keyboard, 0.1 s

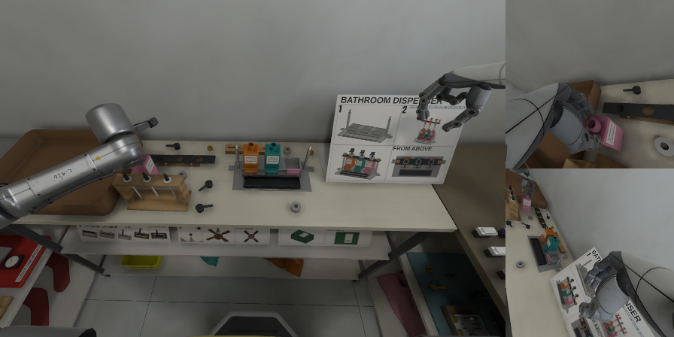R 423 325 410, 0 100 0, -55 0 83, 36, tips 14 24 134, 26 77 136, 7 77 135, -11 43 71. L -373 525 483, 0 100 0, 64 0 -77, 38, tips 14 -23 134, 25 -78 136, 7 -78 135, -11 -43 71. Base. Head 1 51. Camera 652, 0 78 63, 100 0 0

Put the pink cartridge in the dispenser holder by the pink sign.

L> f2 x1
